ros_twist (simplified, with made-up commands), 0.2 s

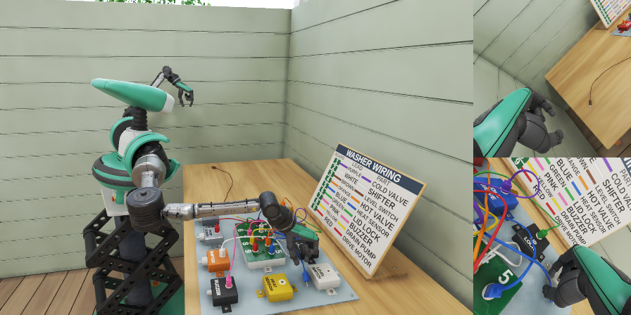R 352 -701 50, -2 -18 -98, 99 -14 0, 9, tips 15 31 124, 15 64 126, 7 44 74, -10 40 66, -21 39 59. L 423 386 380, 0 -1 -100, -85 52 0, 16, tips 15 -25 124, 16 -68 125, 7 -43 74, -10 -40 65, -21 -39 60. Base. Camera -155 -1183 594, 48 82 -32, 86 -51 0

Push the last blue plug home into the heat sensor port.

right_twist: {linear: {x: 0.001, y: 0.000, z: -0.004}, angular: {x: 0.00, y: 0.00, z: 0.00}}
right_gripper: {position: 0.009}
right_thumb: {thumb_x: 0.000, thumb_y: 0.000, thumb_z: 0.000}
right_index: {index_x: 0.000, index_y: 0.000, index_z: 0.000}
right_middle: {middle_x: 0.000, middle_y: 0.000, middle_z: 0.000}
right_ring: {ring_x: 0.000, ring_y: 0.000, ring_z: 0.000}
right_little: {little_x: 0.000, little_y: 0.000, little_z: 0.000}
left_twist: {linear: {x: 0.000, y: 0.000, z: 0.000}, angular: {x: 0.00, y: 0.00, z: 0.00}}
left_gripper: {position: 0.015}
left_thumb: {thumb_x: 0.000, thumb_y: 0.000, thumb_z: 0.000}
left_index: {index_x: 0.000, index_y: 0.000, index_z: 0.000}
left_middle: {middle_x: 0.000, middle_y: 0.000, middle_z: 0.000}
left_ring: {ring_x: 0.000, ring_y: 0.000, ring_z: 0.000}
left_little: {little_x: 0.000, little_y: 0.000, little_z: 0.000}
cmd_vel: {linear: {x: 0.000, y: 0.000}, angular: {z: 0.00}}
